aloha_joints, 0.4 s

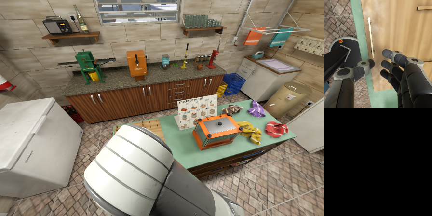R joints -95 33 -17 125 7 23 36, 164 434 135, 9 4 -99, 89 45 10, 16, tips 0 -21 175, 30 19 178, 0 19 178, -30 18 178. Torso joints 925. Base. Camera 16 185 936, 66 24 -72, 34 -94 0
[-1.651, 0.582, -0.293, 2.181, 0.122, 0.401, 0.626, 0.11, 0.000, -0.021, 0.175, 0.030, 0.019, 0.178, 0.000, 0.019, 0.178, -0.030, 0.018, 0.178, 0.925, 0.000, 0.000, 0.000]

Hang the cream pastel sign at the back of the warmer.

[-1.706, 0.671, -0.254, 2.083, 0.106, 0.394, 0.631, 0.11, 0.000, -0.021, 0.176, 0.030, 0.019, 0.178, 0.000, 0.019, 0.178, -0.030, 0.019, 0.178, 0.925, 0.000, 0.000, 0.001]
